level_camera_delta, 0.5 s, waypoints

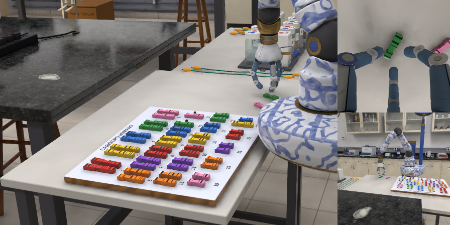R 306 608 1811, 1 100 0, -80 1 -60, 41, tips 0 -28 147, 24 14 146, -25 14 147. Base. Camera 1506, -2 35 93, 100 5 0

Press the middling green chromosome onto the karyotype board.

R499517499500498500501t500500500i500500500m501499500 B500500500
